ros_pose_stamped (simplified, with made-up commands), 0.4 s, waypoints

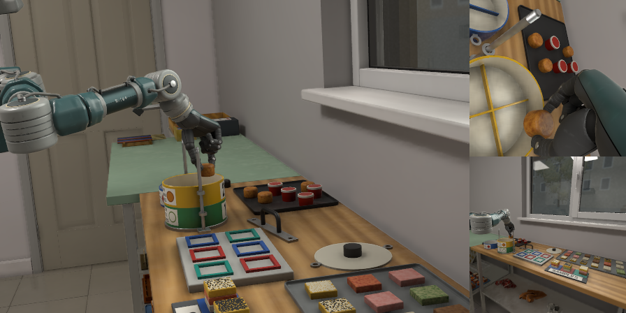R 304 -533 990, -3 -28 -96, 99 12 -7, 19, tips 15 22 124, 15 69 126, 6 43 69, -10 41 61, -22 40 55. Base. Camera -713 -1540 1272, 73 66 -18, 66 -75 -7
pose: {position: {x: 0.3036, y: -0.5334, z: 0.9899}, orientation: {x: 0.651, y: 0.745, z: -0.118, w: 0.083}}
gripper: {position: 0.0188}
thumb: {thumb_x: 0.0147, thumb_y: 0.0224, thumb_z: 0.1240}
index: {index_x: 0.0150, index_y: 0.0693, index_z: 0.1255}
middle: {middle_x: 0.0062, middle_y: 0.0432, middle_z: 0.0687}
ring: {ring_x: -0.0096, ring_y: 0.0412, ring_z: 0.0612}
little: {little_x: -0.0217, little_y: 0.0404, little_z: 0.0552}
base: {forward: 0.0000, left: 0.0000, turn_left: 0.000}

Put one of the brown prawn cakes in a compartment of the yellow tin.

pose: {position: {x: 0.3028, y: -0.5311, z: 0.9607}, orientation: {x: 0.648, y: 0.748, z: -0.117, w: 0.083}}
gripper: {position: 0.0041}
thumb: {thumb_x: 0.0149, thumb_y: 0.0262, thumb_z: 0.1234}
index: {index_x: 0.0153, index_y: 0.0653, index_z: 0.1248}
middle: {middle_x: 0.0061, middle_y: 0.0433, middle_z: 0.0687}
ring: {ring_x: -0.0097, ring_y: 0.0414, ring_z: 0.0612}
little: {little_x: -0.0215, little_y: 0.0404, little_z: 0.0551}
base: {forward: -0.0001, left: 0.0000, turn_left: 0.000}
